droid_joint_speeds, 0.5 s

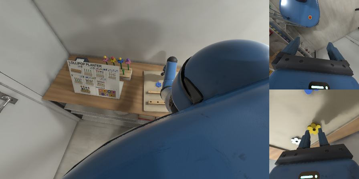R joints 51 27 62 -5 -78 23, 416 -660 51, 6 -21 -98, 96 28 0, 30. L joints 0 -52 143 0 -92 0, 137 215 114, 0 0 -100, 0 100 0, 94. Torso joints 755. Base. Camera 84 -39 864, 41 -29 -87, -58 -82 0

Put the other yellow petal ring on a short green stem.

[0.00, 0.04, -0.19, 0.00, 0.15, 0.02, 0.34, 0.00, 0.00, 0.00, 0.00, 0.00, 0.00, 0.00, 0.000, 0.000, 0.000, 0.000]
